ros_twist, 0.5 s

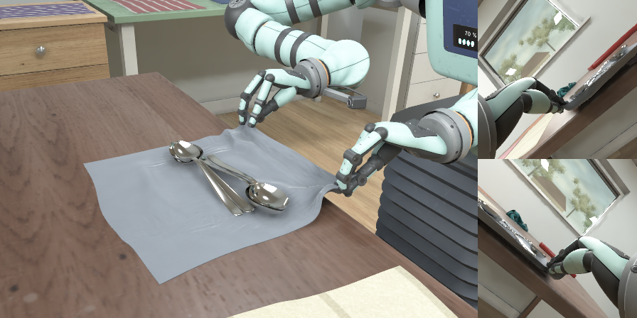R 494 -122 31, 71 5 -70, 70 0 71, 0, tips 12 35 106, 20 38 104, 3 42 107. L 492 102 28, 71 -5 -70, -70 0 -71, 0, tips 8 -41 104, 20 -41 105, 3 -54 104. Base. Camera 819 452 290, -42 -79 -44, -88 47 1

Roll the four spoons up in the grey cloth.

right_twist: {linear: {x: 0.036, y: -0.003, z: 0.043}, angular: {x: 0.01, y: 0.60, z: 0.00}}
right_gripper: {position: 0.000}
right_thumb: {thumb_x: 0.000, thumb_y: 0.000, thumb_z: 0.000}
right_index: {index_x: 0.000, index_y: 0.000, index_z: 0.000}
right_middle: {middle_x: 0.000, middle_y: 0.000, middle_z: 0.000}
left_twist: {linear: {x: 0.030, y: 0.000, z: 0.040}, angular: {x: -0.02, y: 0.60, z: 0.00}}
left_gripper: {position: 0.000}
left_thumb: {thumb_x: 0.000, thumb_y: 0.000, thumb_z: 0.000}
left_index: {index_x: 0.000, index_y: 0.000, index_z: 0.000}
left_middle: {middle_x: 0.000, middle_y: 0.000, middle_z: 0.000}
cmd_vel: {linear: {x: 0.000, y: 0.000}, angular: {z: 0.000}}
